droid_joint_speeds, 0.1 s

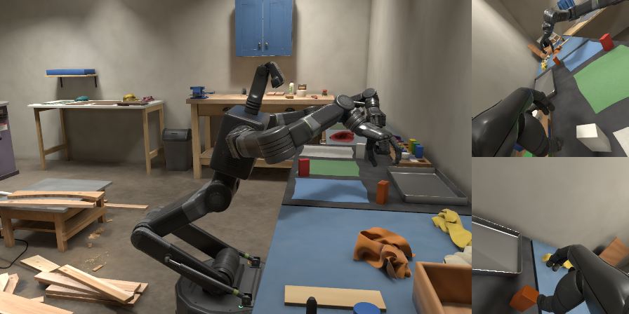R joints 129 65 -89 114 -125 92 -106, 579 -359 138, 22 -13 -97, 83 -49 26, 52, tips 15 13 124, 23 81 126, 6 80 125, -10 40 66, -21 39 60. L joints 107 40 -63 53 126 -93 -66, 634 237 118, 1 -30 -95, -5 95 -30, 47, tips 15 -16 124, 24 -78 125, 7 -78 125, -10 -40 66, -21 -39 60. Torso joints 106. Base. Camera 320 -1647 459, -17 96 -24, 99 17 -2

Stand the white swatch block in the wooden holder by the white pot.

[0.00, 0.00, 0.00, 0.00, 0.00, 0.00, 0.00, 0.45, 0.000, 0.000, 0.000, 0.000, 0.000, 0.000, 0.000, 0.000, 0.000, 0.000, 0.000, 0.000, 0.000, 0.000, 0.000, 0.03, -0.14, 0.05, -0.31, 0.07, -0.61, -0.49, 0.49, 0.000, 0.000, 0.000, 0.000, 0.000, 0.000, 0.000, -0.013, 0.000, 0.000, 0.000, 0.000, 0.000, 0.000, 0.000, 0.000, 0.000, 0.000, 0.00]
